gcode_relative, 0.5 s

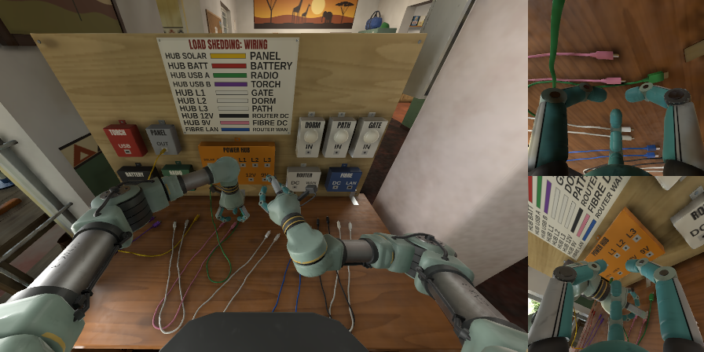R 545 -20 258, 95 32 0, 5 -16 -98, 32, tips 0 -24 147, 21 12 147, -21 12 147. L 586 119 54, 0 0 -100, 100 2 0, 30, tips 0 23 133, 20 -11 133, -20 -11 132. Base. Head 0 36. Camera 115 0 608, 81 0 -59, 0 -100 0

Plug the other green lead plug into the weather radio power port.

T1 G91 G1 X0.0 Y0.0 Z0.0 A0.0 B0.0 C0.0 S32.6
T2 G91 G1 X4.8 Y-2.2 Z-1.3 A-0.3 B-0.2 C1.0 S31.0
T2 M100 (thumb) 0.0 1.5 0.0
T2 M100 (index) 0.9 -1.0 0.0
T2 M100 (middle) -1.4 -1.0 0.0
